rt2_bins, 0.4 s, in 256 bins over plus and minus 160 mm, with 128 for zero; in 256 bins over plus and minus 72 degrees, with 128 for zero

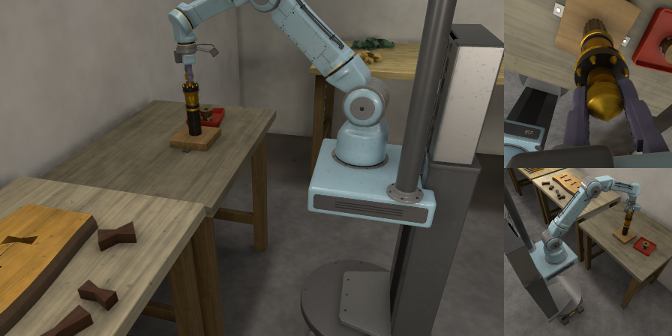R 656 -123 1029, 0 0 -100, 58 -82 0, 28. Base. Camera 68 1087 1419, 26 -83 -49, -96 -28 -3

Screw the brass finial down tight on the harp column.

0 133 130 127 128 128 79 255 128 128 128
